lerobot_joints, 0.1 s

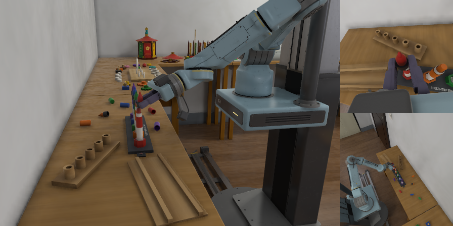R joints -85 62 -60 125 10 -47 71, 536 319 140, 87 25 -42, 27 -96 -1, 20. Torso joints 493. Base. Camera 595 1098 361, -16 -94 -30, -99 17 0
{"j1.pos": -84.9, "j2.pos": 62.2, "j3.pos": -60.3, "j4.pos": 125.0, "j5.pos": 9.5, "j6.pos": -46.8, "j7.pos": 71.0, "grip.pos": 27, "t1.pos": 493.5, "forward.pos": 0.0, "left.pos": 0.0, "turn_left.pos": 0.0}

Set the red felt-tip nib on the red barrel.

{"j1.pos": -84.6, "j2.pos": 62.1, "j3.pos": -60.2, "j4.pos": 124.9, "j5.pos": 9.3, "j6.pos": -46.9, "j7.pos": 71.0, "grip.pos": 0, "t1.pos": 493.5, "forward.pos": 0.0, "left.pos": 0.0, "turn_left.pos": 0.0}
